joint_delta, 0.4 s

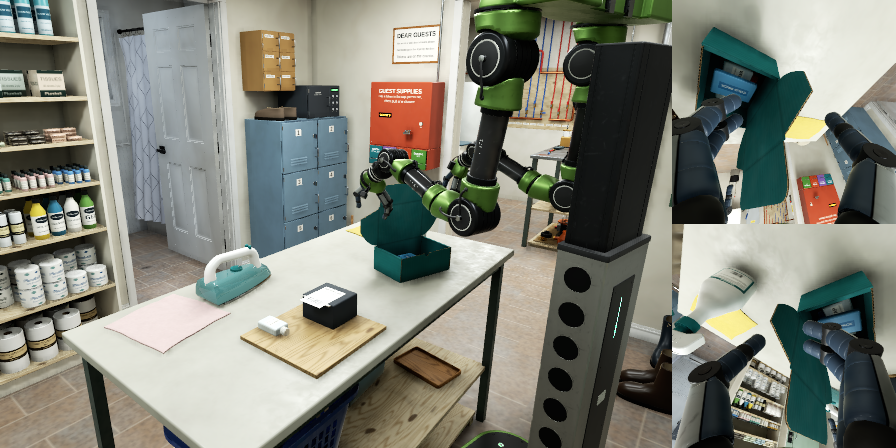R joints -3 -6 120 -17 -59 -141, 547 -208 259, 35 14 -92, -83 50 -24, 40, tips 0 -29 146, 12 28 146, -12 28 146. L joints -5 0 112 -6 -58 -146, 579 147 252, 29 -29 -91, 91 36 18, 90, tips 0 54 145, 12 -53 147, -12 -53 147. Torso joints 841. Base. Camera -555 1192 671, 75 -59 -29, -61 -79 0

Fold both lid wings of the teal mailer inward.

R488493474507569527501t500500500i500500500m500500500 L518504473547579420501t500500500i500499500m500500500 B500500500
